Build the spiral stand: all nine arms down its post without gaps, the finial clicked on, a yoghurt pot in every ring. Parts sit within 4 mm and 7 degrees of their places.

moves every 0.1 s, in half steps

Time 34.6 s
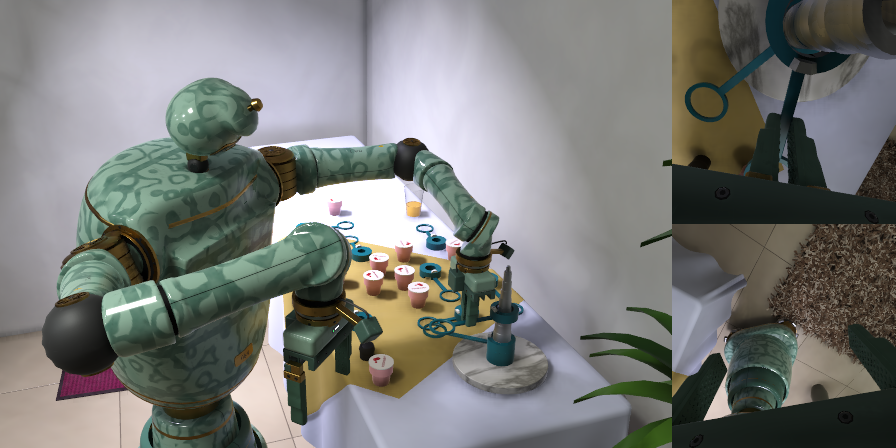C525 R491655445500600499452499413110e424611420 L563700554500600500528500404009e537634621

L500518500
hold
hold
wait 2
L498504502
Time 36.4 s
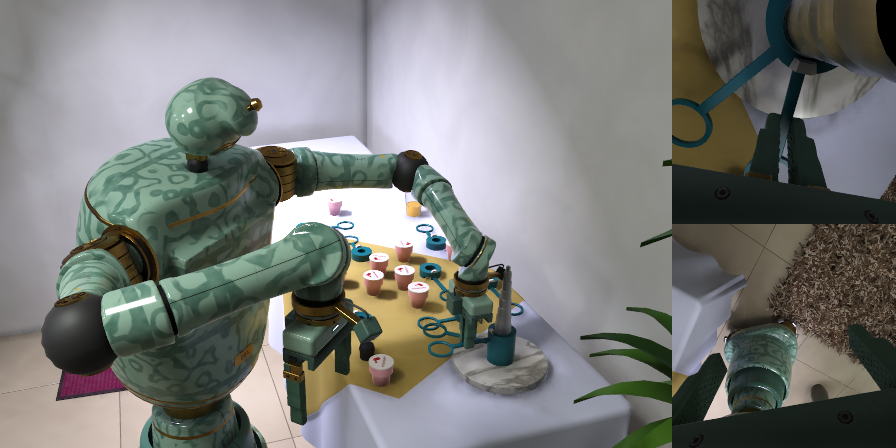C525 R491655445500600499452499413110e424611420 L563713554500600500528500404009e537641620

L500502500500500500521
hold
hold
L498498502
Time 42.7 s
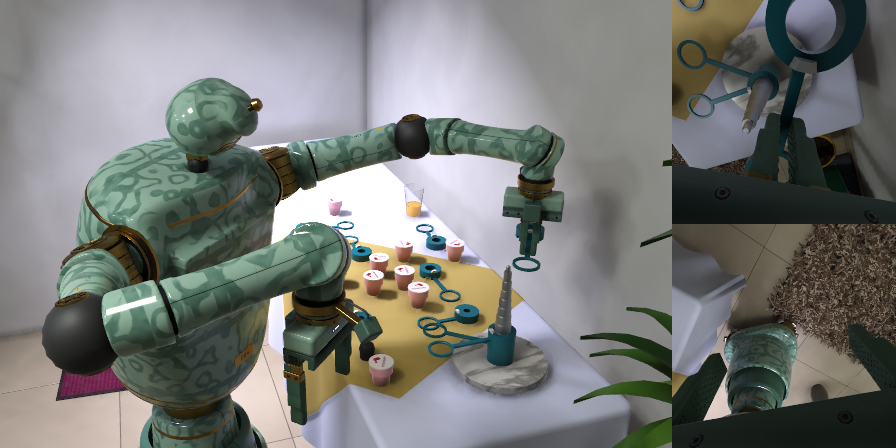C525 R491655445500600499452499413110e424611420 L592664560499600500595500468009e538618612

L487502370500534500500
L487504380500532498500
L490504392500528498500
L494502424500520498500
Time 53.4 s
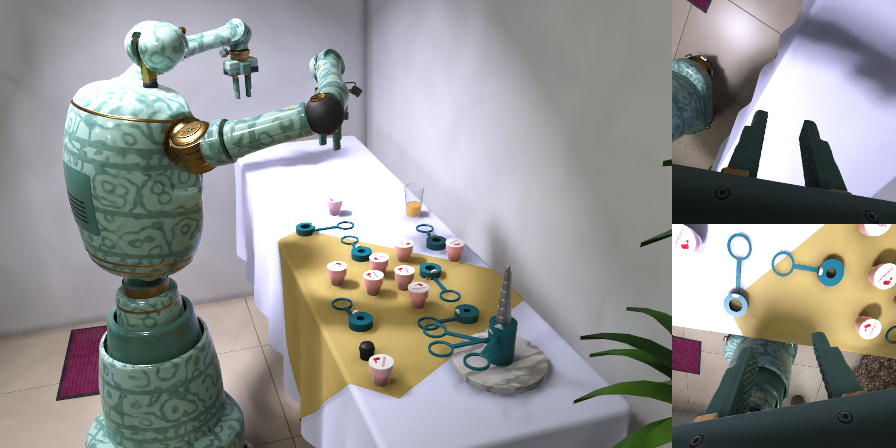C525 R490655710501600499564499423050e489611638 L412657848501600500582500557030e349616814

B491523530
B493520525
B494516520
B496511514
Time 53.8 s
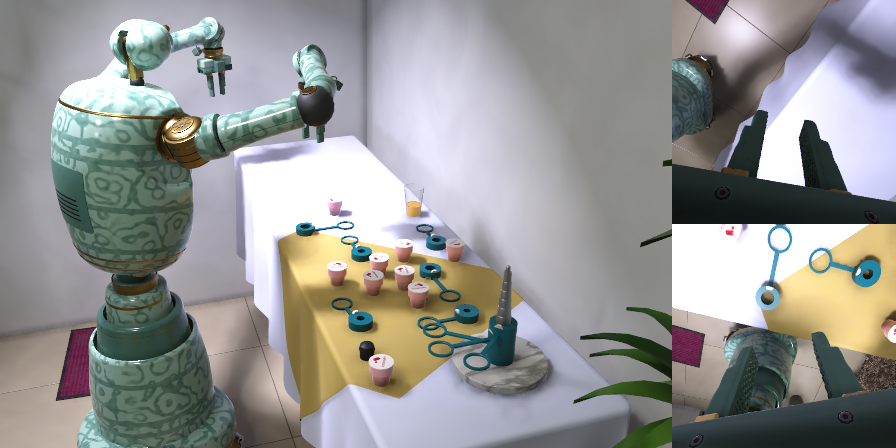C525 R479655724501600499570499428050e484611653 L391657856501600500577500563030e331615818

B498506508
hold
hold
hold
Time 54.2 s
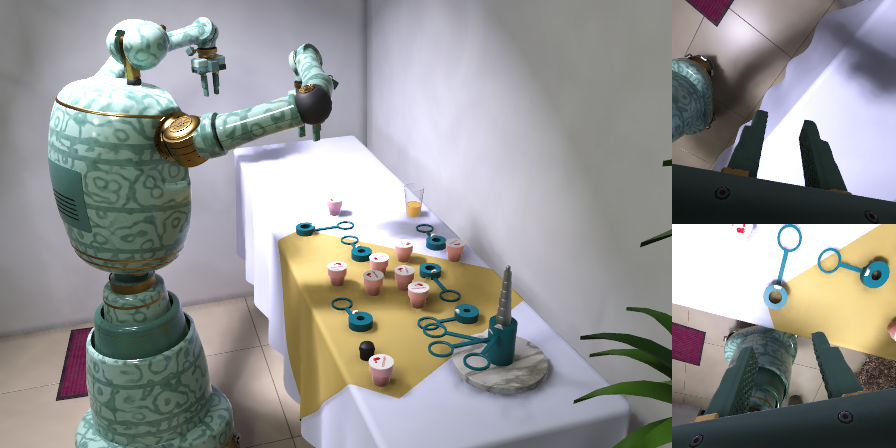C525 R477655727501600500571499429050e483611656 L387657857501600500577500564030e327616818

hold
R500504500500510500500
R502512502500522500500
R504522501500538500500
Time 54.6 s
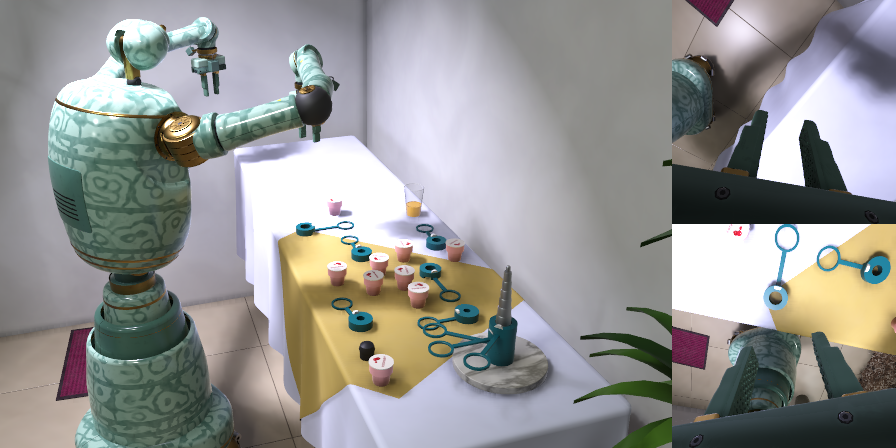C525 R478657727500600499565499424050e483612656 L387657857500600500577500564030e327615818

R505530503500554500500
R507540505502568500500
R509544506502576500500
R509546504500580500500
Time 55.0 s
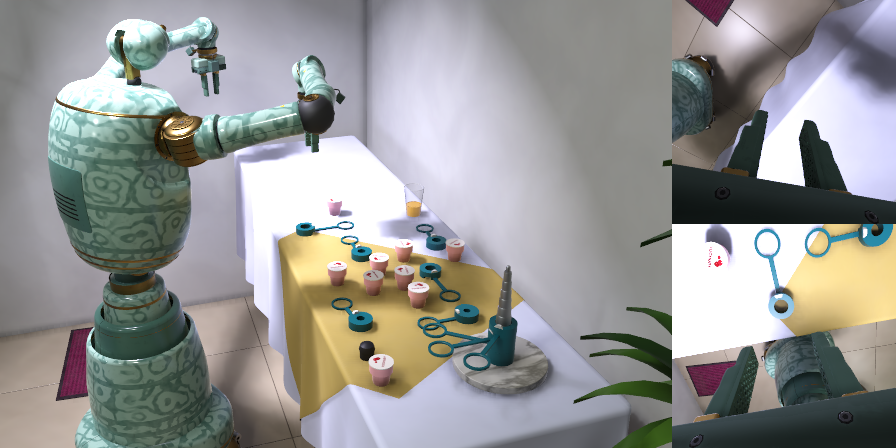C525 R479665728500600500524500403050e484618657 L387657857500600500577500564030e327616818

R509548506500582500500
R507546507502582500500
R509546504502582500500
R509546504500580500500
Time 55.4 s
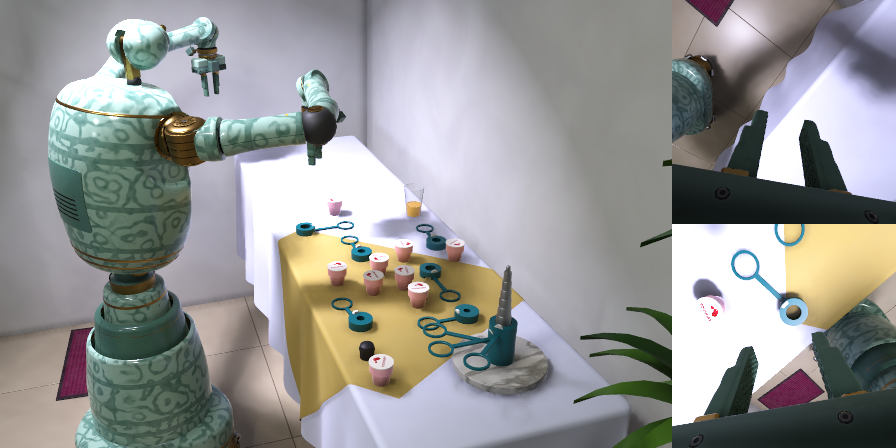C525 R481675729500600500465500406050e485626658 L387657857500600500577500564030e327615818

R509548506500580500500
R509548506500582498500
R509546504500582498500
R509546506502580500500
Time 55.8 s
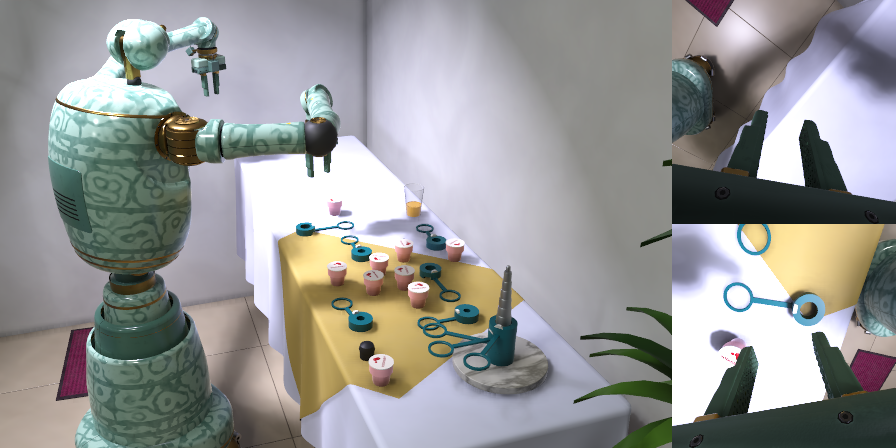C525 R484685731500600499418500443050e486633659 L387657857500600500577500564030e327616818

R509546506502580500500
R507546507500580500500
R507546507500582500500e495544507
R509548504500582498500e495546505
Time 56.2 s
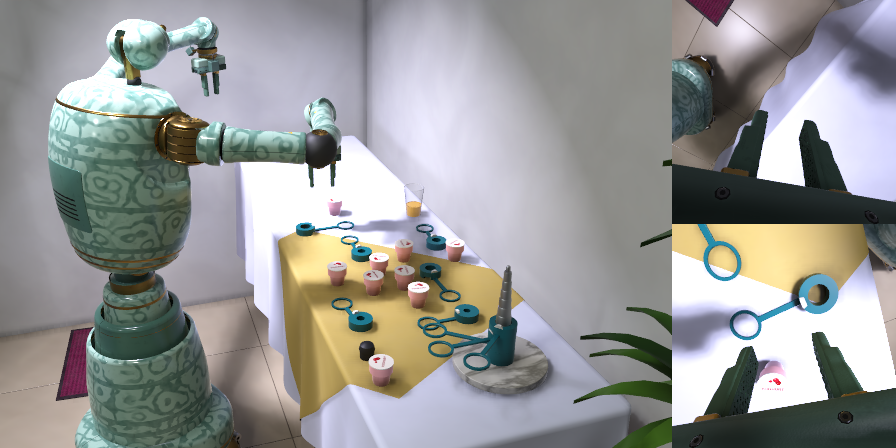C525 R486695732499600500400499499050e485642660 L387657857500600500577500564030e327615818

R509548504500582498500
R509546506500582500500
R509546506502580500500
R509546504500580498500
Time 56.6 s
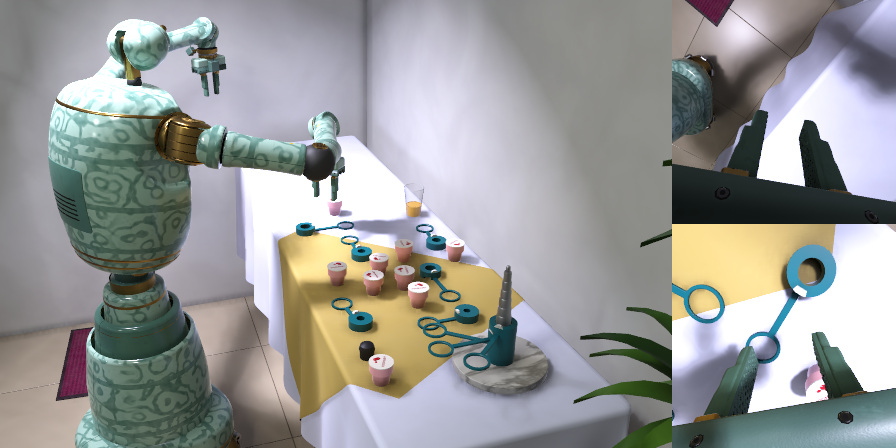C525 R488706734499600500417500555050e484650661 L387657857500600500577500564030e327616818

R509546504500580498500
R507542507500574500500
R507536505502564500500
R505526503502546500500
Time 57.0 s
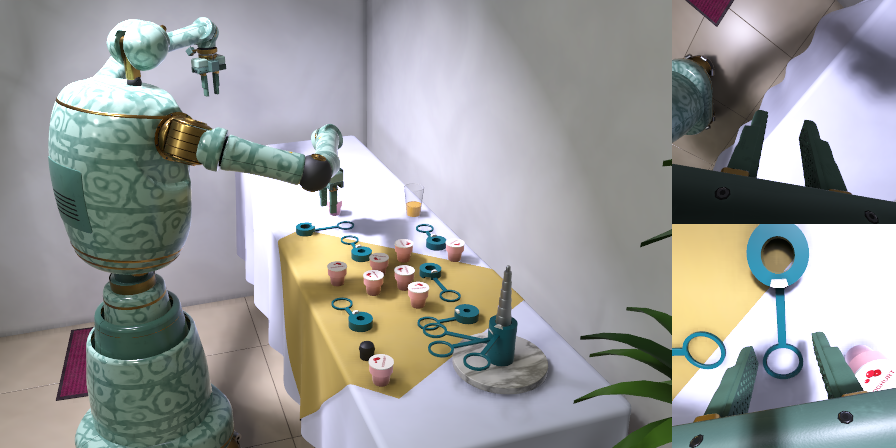C525 R490715735500600500458500591050e481658663 L387657857500600500577500564030e327616818

R502516502500528500500
R500506500500514498500
hold
R500498498500500500500
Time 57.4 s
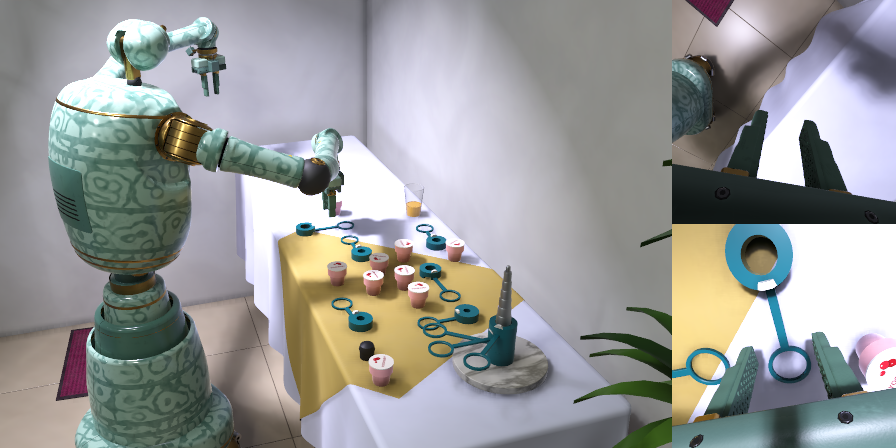C525 R490717735500600500470500595050e481660663 L387657857500600500577500564030e327616818

hold
hold
R502516498500500500480
R503532495
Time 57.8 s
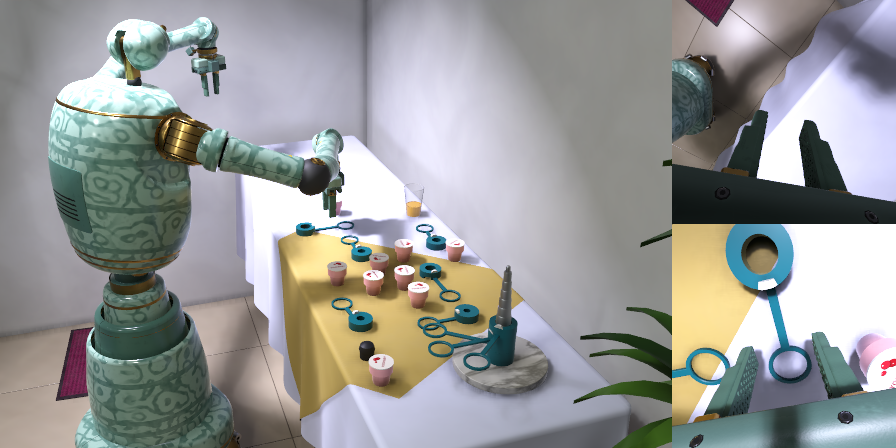C525 R490718735500600500470500595042e481660663 L387657857500600500577500564030e327616818

R503546495
R502548498500502498500
R500538498
R500522500
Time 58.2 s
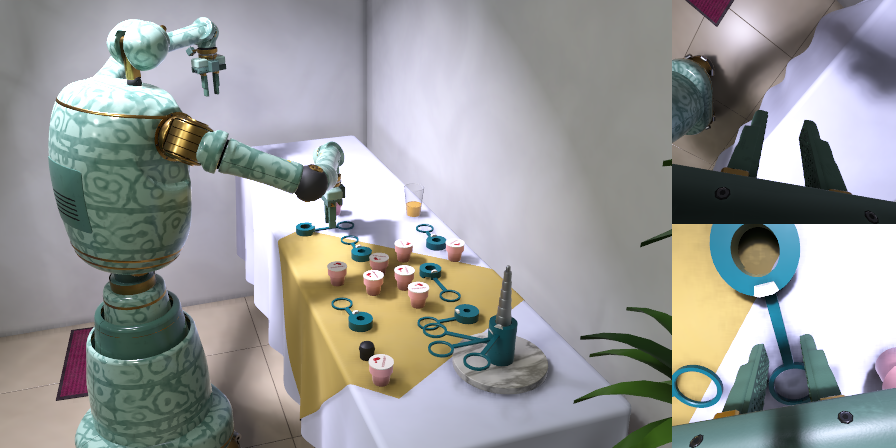C525 R491728734500600499471501596030e479664664 L387657857500600500577500564030e327616818

R500512500
R500508500
hold
hold
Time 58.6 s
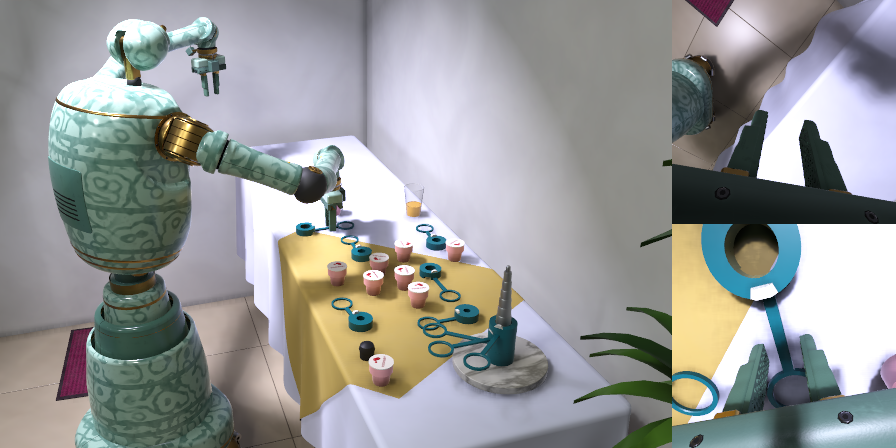C525 R491730734500600500471500596030e478665664 L387657857500600500577500564030e327616818

R500504498
R500508498
hold
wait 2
R500504498
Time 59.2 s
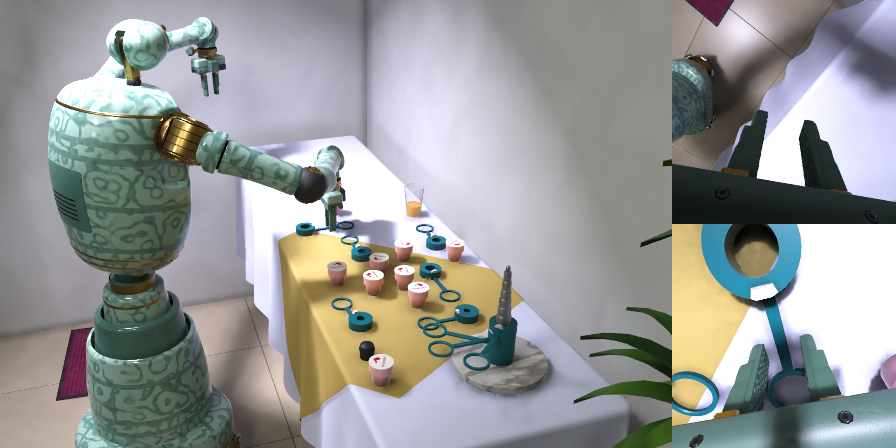C525 R491730734500600500471500596030e478665664 L387657857501600500577500564030e327616818

R500502498500500500470
R500500498
hold
hold
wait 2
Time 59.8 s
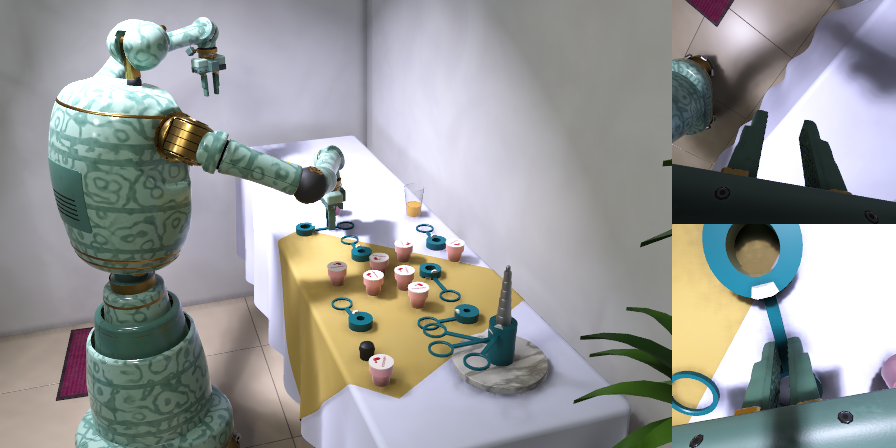C525 R491730734500600500471500596009e478665664 L387657857500600500577500564030e327616818

R499482496500502500500
R502460491500508500500
R510430476500522500500
R516406458500538500500
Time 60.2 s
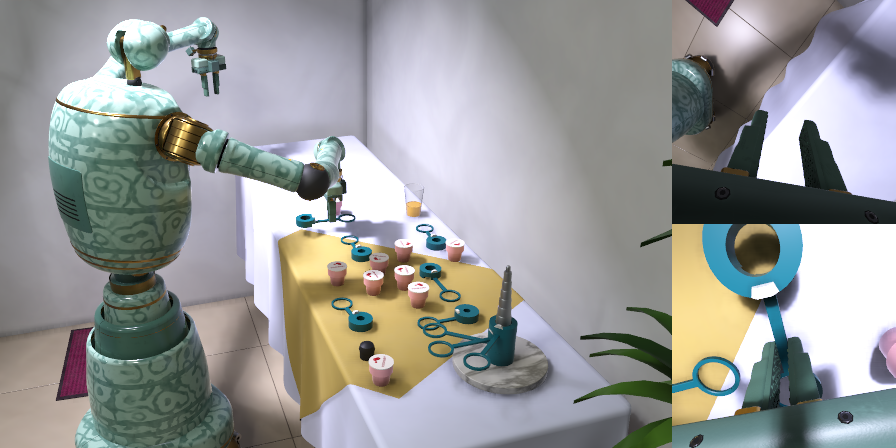C525 R492720731501600500482500598009e480662661 L387657858500600500577500564030e327616818

R526394442500552502500
R532392431498562502500e511456441
R533392427498566500500
R531392425498568500500
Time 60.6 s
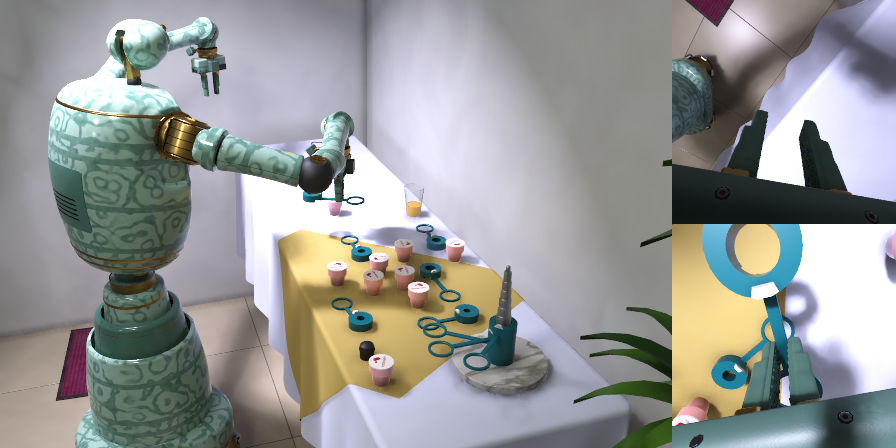C525 R499697716501600500527500596009e483652648 L387657857500600500577500564030e327615818

R531390427500568500500
R533390427500568502500
R531394427498566502500e497442452
R528404434498560500500e496434460
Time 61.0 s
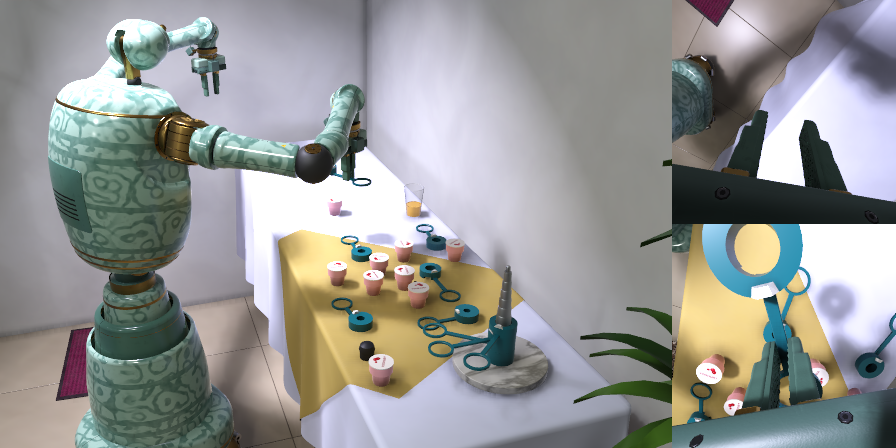C525 R505675701500600500569500573009e483641636 L387657857500600500577500564030e327615818

R523426449500546500500e494452467
R514450467500532500500e494470479
R507474484500516500500e499484494
Re500494498
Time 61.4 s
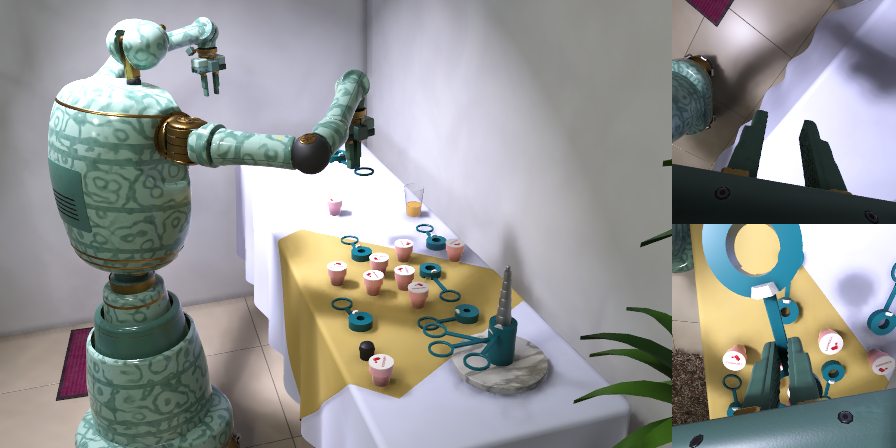C525 R508666695501600500582500558009e482633632 L387657857500600500577500564030e327615818

hold
hold
hold
B501495497
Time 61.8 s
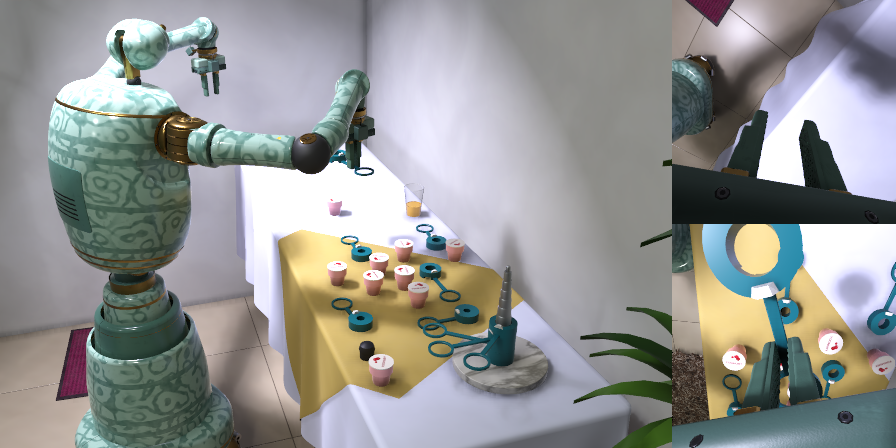C525 R508666695501600500582500558009e482633632 L387657857501600500577500564030e327615818

B502487490
B504477483
R505502493 B506468477
B507459471
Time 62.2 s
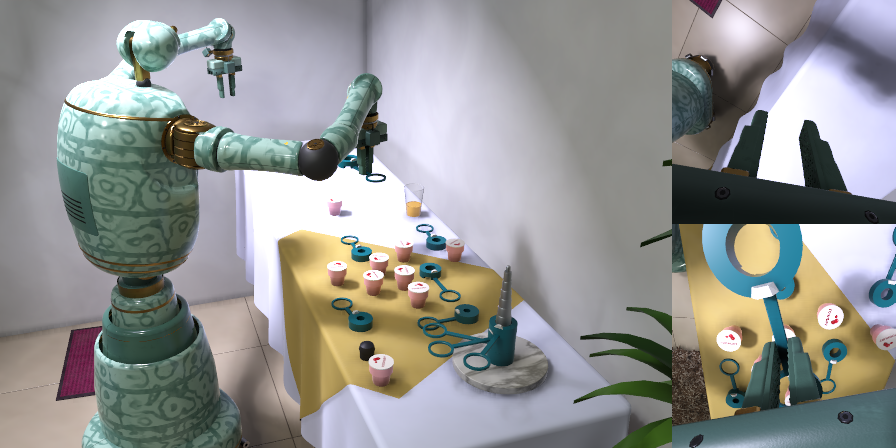C525 R517666680501600500585500553009e486633621 L406657849501600500580500560030e341615814

B508451465
B509444460
R501500496 B509439457
B509435453
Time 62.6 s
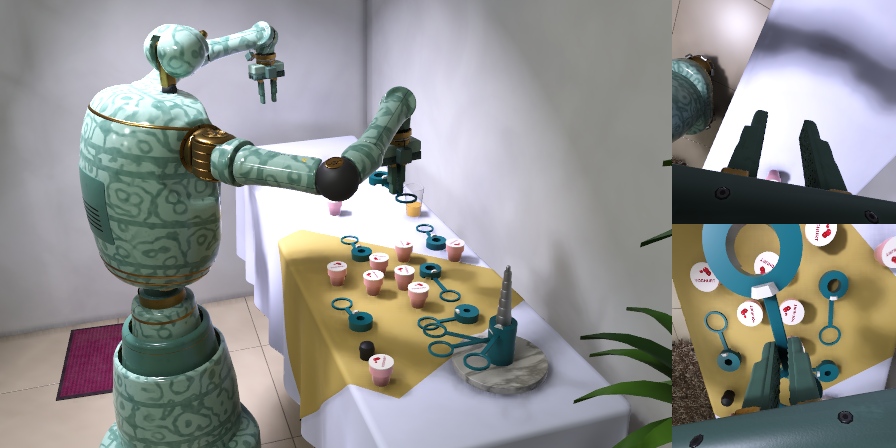C525 R535666645501600500590500543009e497633591 L445657826500600499587500550030e374615800

B510432451
B510431450
B510431450
B510432451
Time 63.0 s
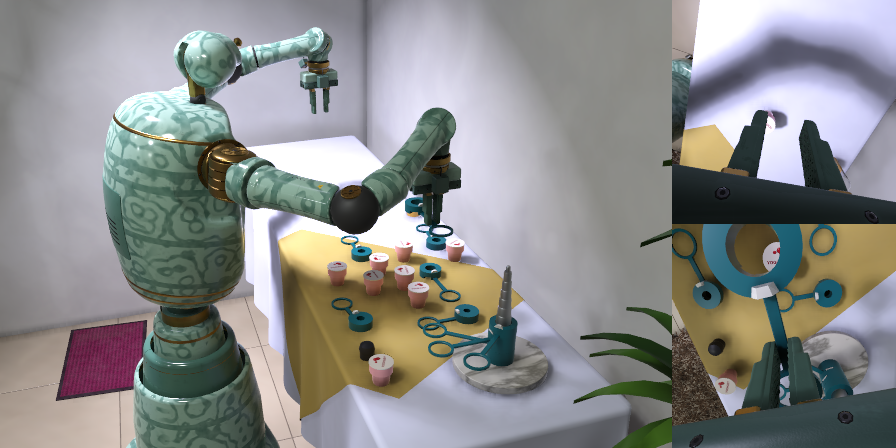C525 R551666599500600500596500529009e505633552 L488657791500600500593500536030e415615777

B510435454
B510438456
B509445460
B508452465
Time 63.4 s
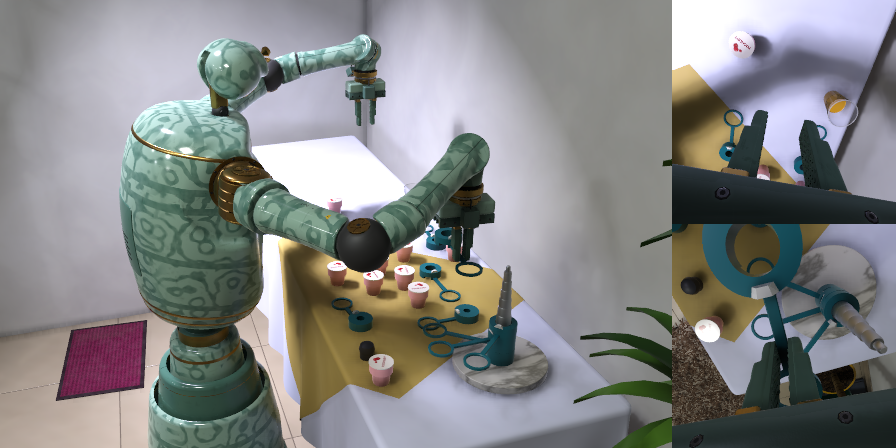C525 R559666559500600500599500517009e507633517 L521656757500600500597500524030e447615751

B506459470
B505467476
B504476482
B503486490
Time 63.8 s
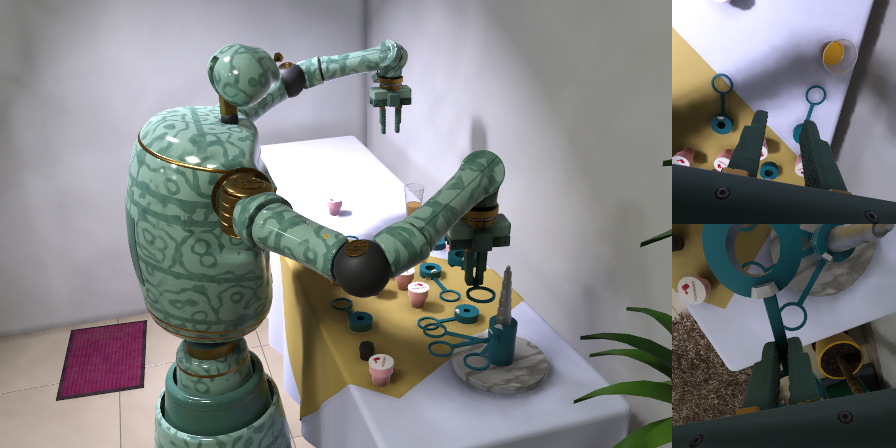C525 R561666537500600500599500510009e506633497 L536656738500600500598500518030e464615735

hold
hold
hold
hold
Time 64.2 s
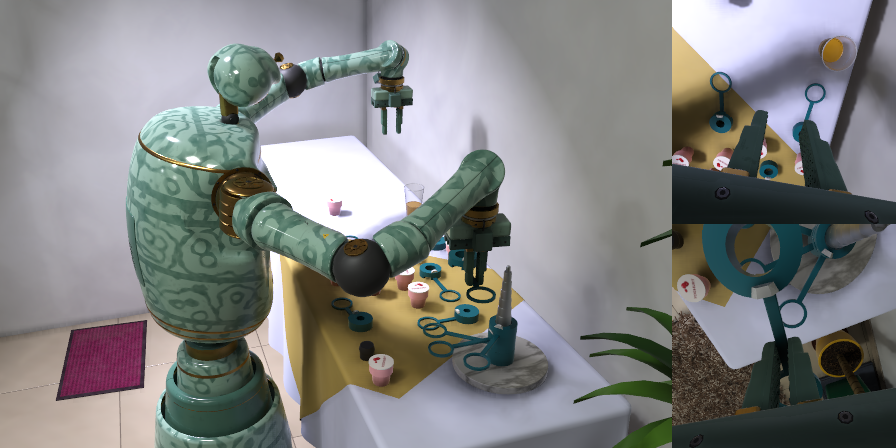C525 R561666538500600499600500510009e506633495 L536657738500600500598500518030e465615734

hold
hold
hold
R517498503
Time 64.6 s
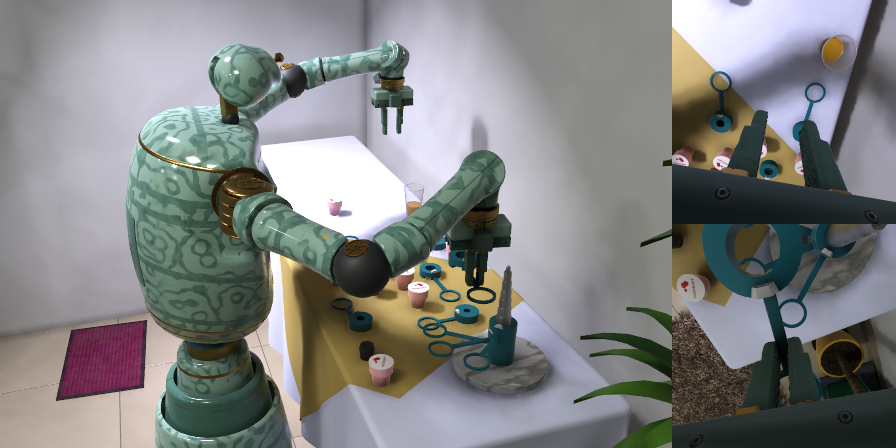C525 R561666537500600500600500510009e506633495 L536657738500600500598500518030e465615734

R542498504e525488524
R575498508
R598498510
R589508509500498500500e550480562
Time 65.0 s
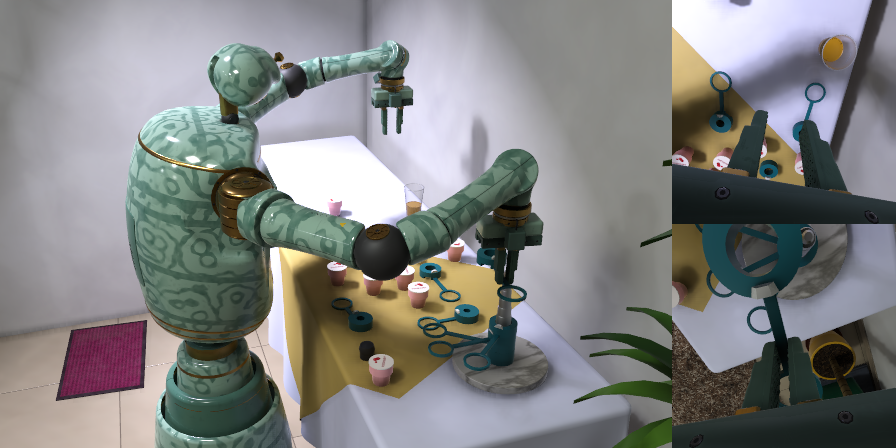C525 R578666539499600500599501510009e515631504 L536657738500600500598500518030e465615734

R567518508e536490548
R533538504
R510564500
R500586498
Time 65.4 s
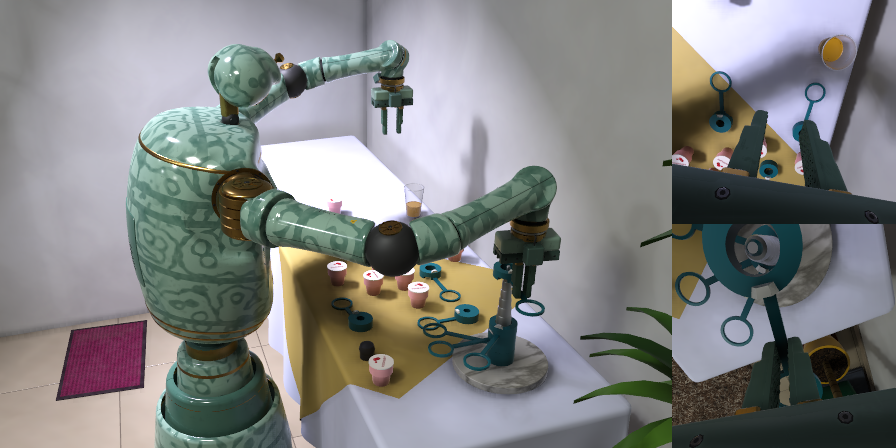C525 R584677539500600499599500511009e520633510 L536656738500600500598500518030e465615734

R498590500
R498572500
R498546500
R498520500
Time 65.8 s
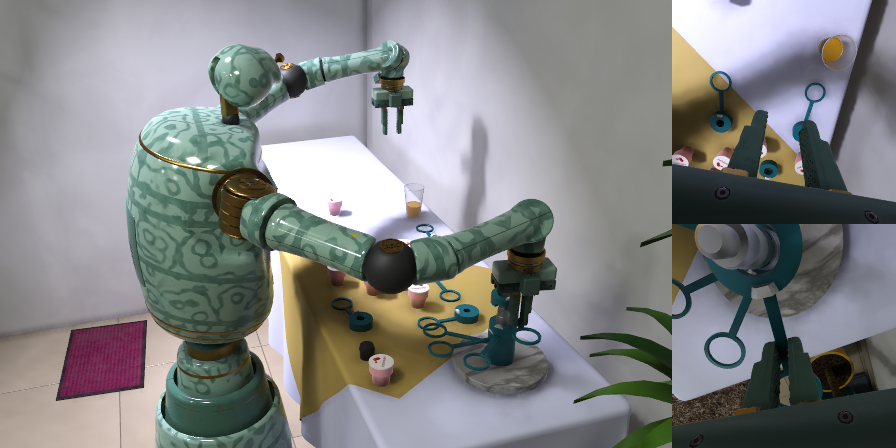C525 R584691540500600500599500511009e519641510 L536657738500600500598500518030e465616734

hold
hold
hold
R500504498
R500510498502500500500
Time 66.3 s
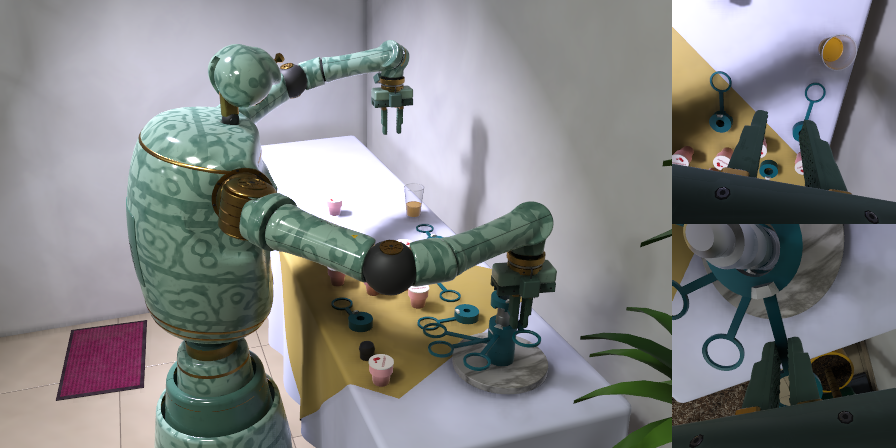C525 R584692539500600500599500511009e519641510 L536657738500600500598500518030e465615734

R500522500
R500528500
R498530500
R498528500
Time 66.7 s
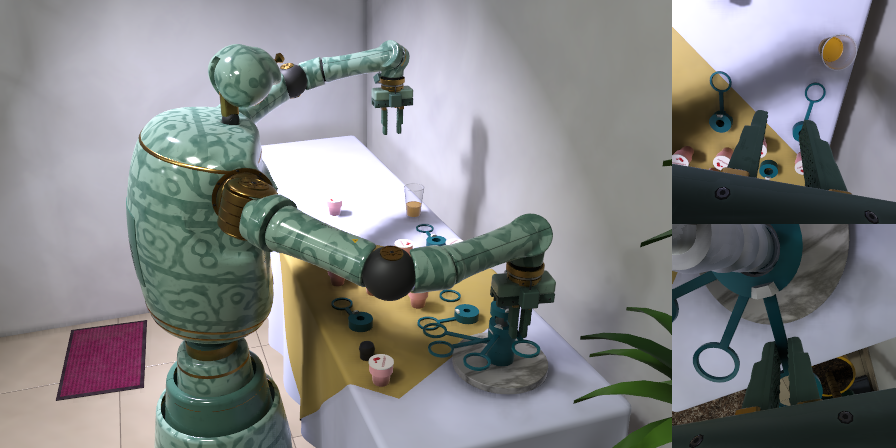C525 R584698539500600500599500511009e518644510 L536657738500600500598500518030e465616734

R498524500
R500520500
R498516500
R498510500
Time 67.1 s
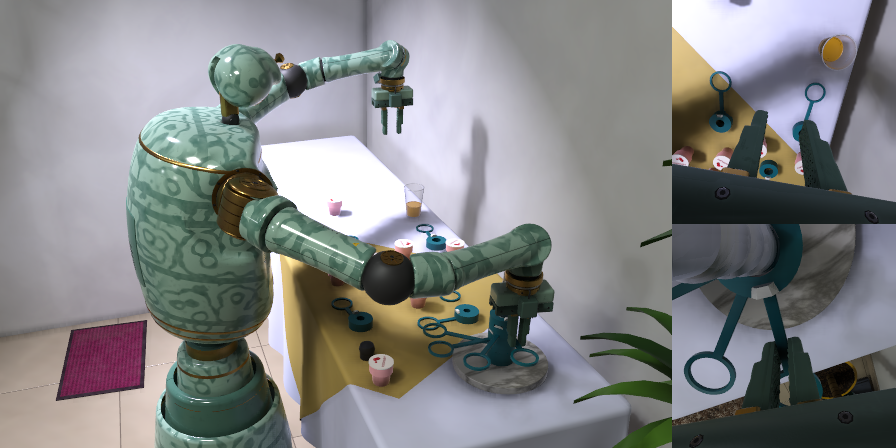C525 R584702540500600500599500511009e518646510 L536657738500600500598500518030e465616734

hold
hold
hold
R500502500500500500521
hold
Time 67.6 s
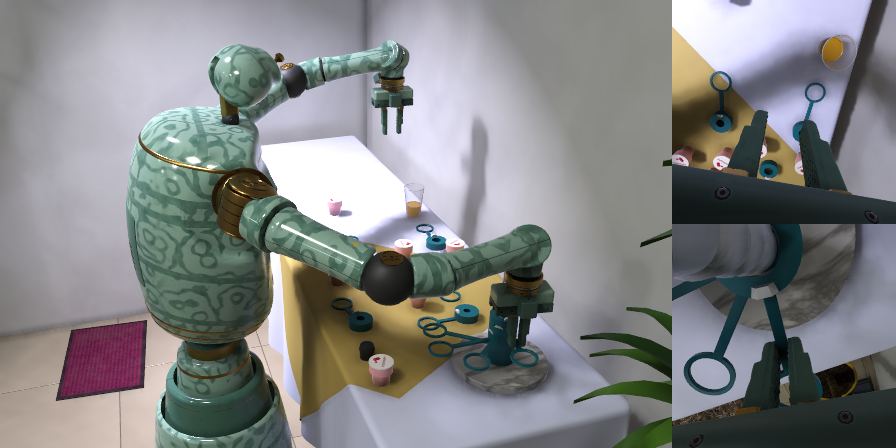C525 R584703540500600501599500511020e518647510 L536657738500600500598500518030e465616734

hold
hold
R498496498
R498494498
R500490498
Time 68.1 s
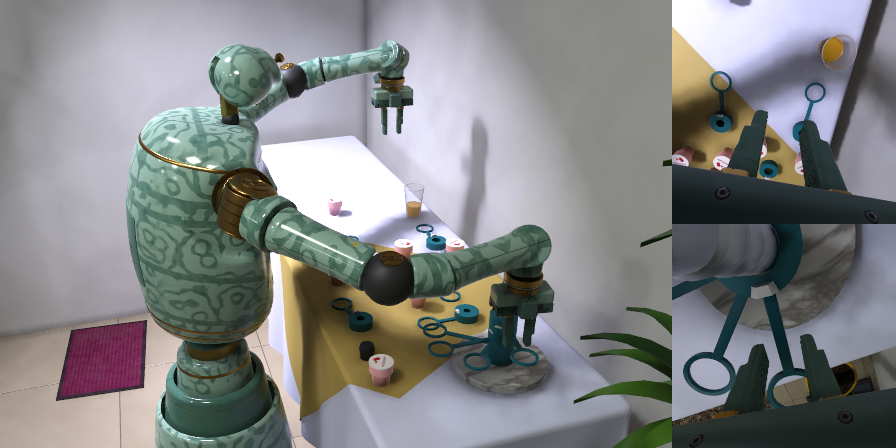C525 R584702539500600501599500511030e518647510 L536657738500600500598500518030e465616734

R500486498498500500500
R501484494
R500480490
R499478486
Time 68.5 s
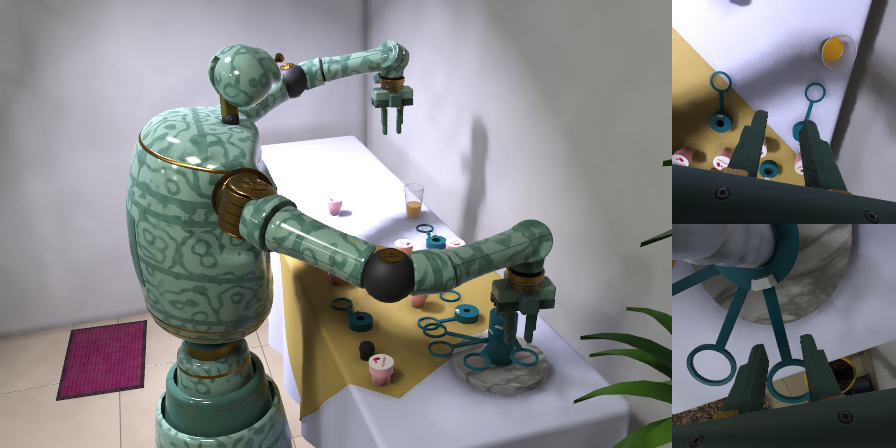C525 R584699538500600500599500511030e518645510 L536657738500600500598500518030e465616734

R499476486
R500470492
R498460500
R495444517
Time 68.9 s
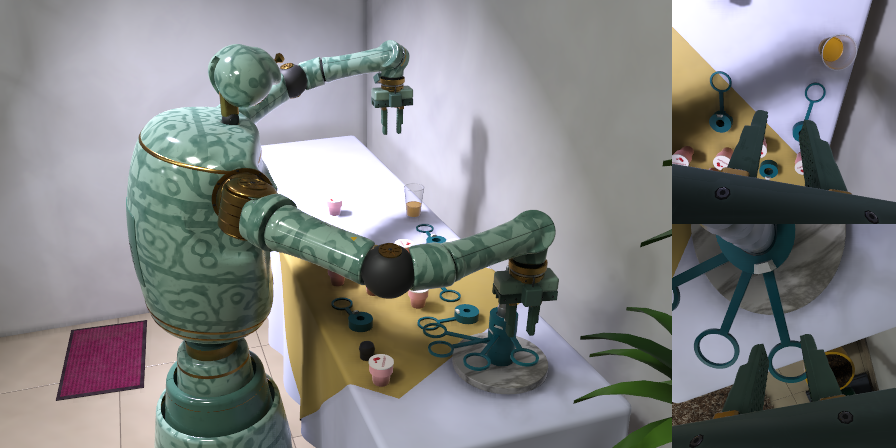C525 R585693537500600500599500511030e518642509 L536657738500600500598500518030e465616734

R491426536500498500500
R488412555500496500500
R485404570500496500500
R483414581500496500500
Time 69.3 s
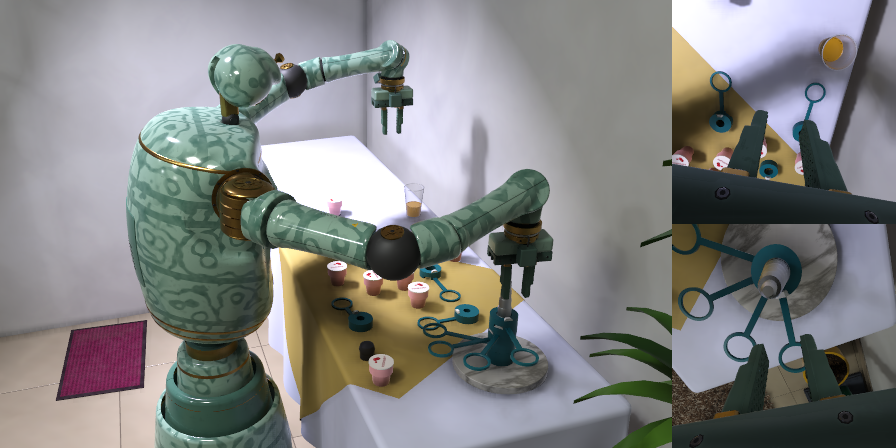C525 R582676547500600500599500513030e521634512 L536657738500600500598500518030e465615734

R480438589500496500500
R478476598500494500500
R477512604500494500500
R477542606500494502500
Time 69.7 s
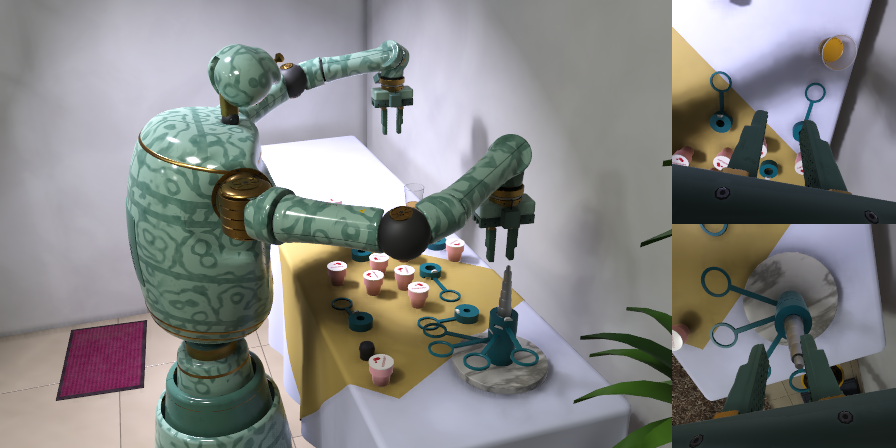C525 R578669568500600499599500516030e526631521 L536657738500600500598500518030e465616734

R478560608
R478570608500496500500
R477572606502494500500
R475574606502494500520
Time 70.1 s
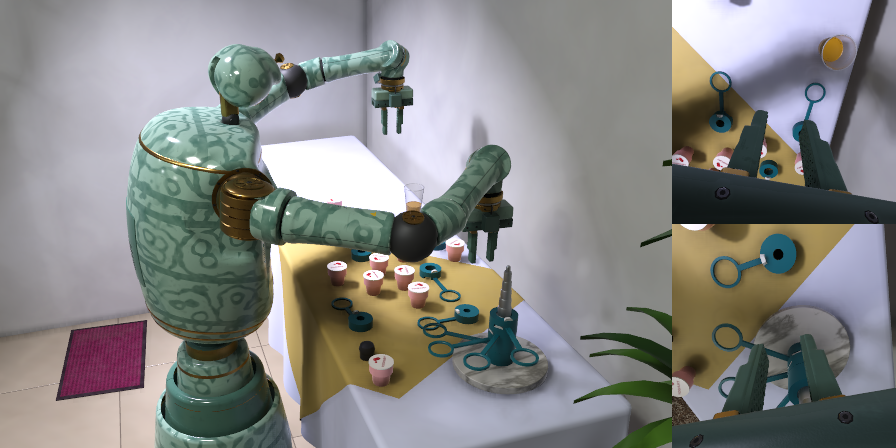C525 R574683591500600499598501520030e530640535 L536657738500600500598500518030e465615734

R476574608502494500500
R476574608500494500500e504532585
R478574608500494500500e499528590
R479572606502494498500
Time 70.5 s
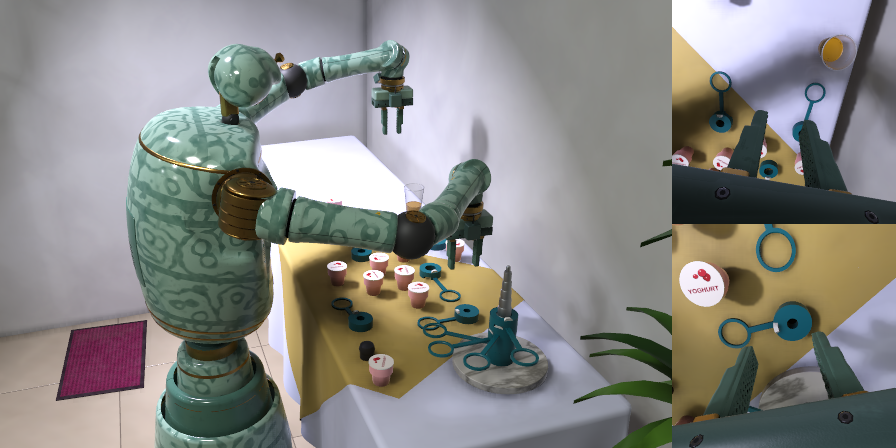C525 R569699614499600499597501524050e531647554 L536657738500600500598500518030e465615734

R477572606502494498500e484528597
R480566597e479522596
R483554583502496500500e474520588
R487542561e475518570
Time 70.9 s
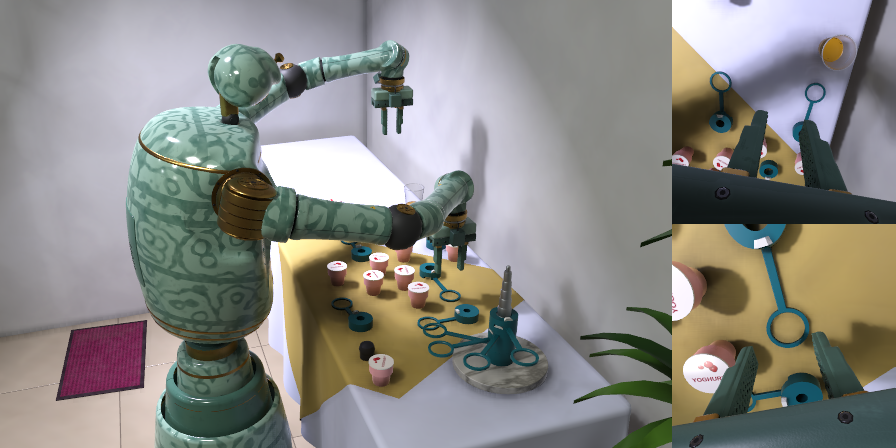C525 R565714635499600499596501528050e527653574 L536657738500600500598500518030e465615734

R491528540502498498500
R496516523
R500506508
hold
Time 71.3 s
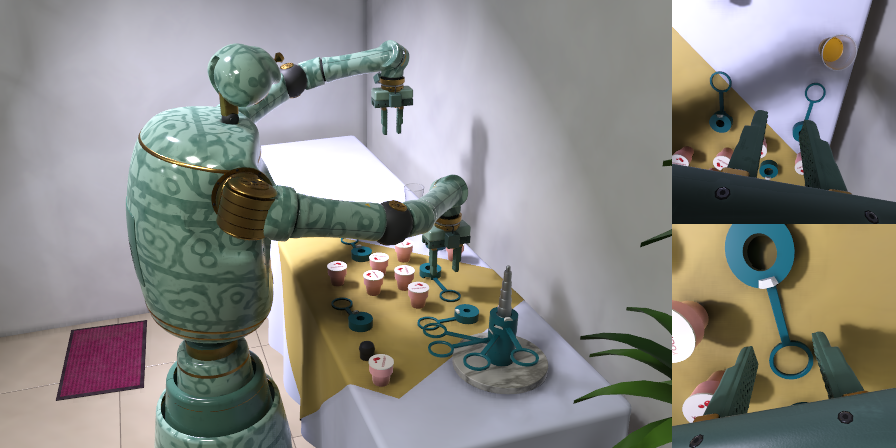C525 R564718641500600500596500528050e524654582 L536657738500600500598500518030e465615734

hold
hold
hold
R498516498500498500480
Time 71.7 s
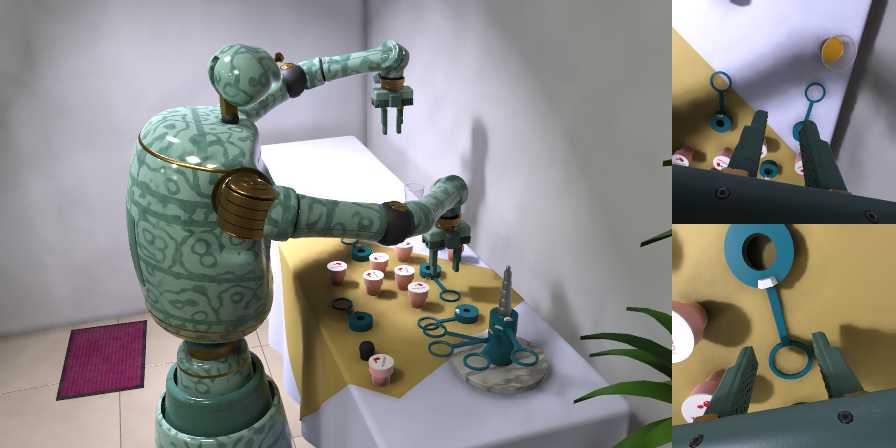C525 R564718641500600500596500529050e524655581 L536657738500600500598500518030e465615734

R498534498
R498548498
R498552500
R498538500
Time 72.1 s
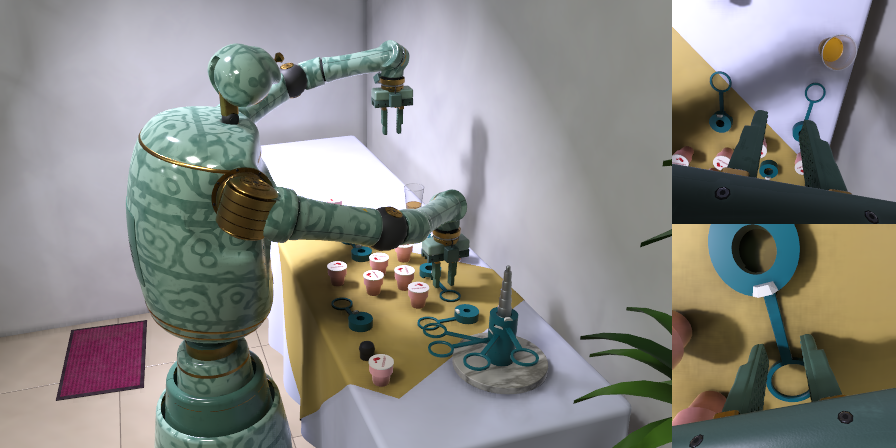C525 R564729641500600500596500529030e521659584 L536657738500600500598500518030e465615734

R498518500
R500506500
hold
hold
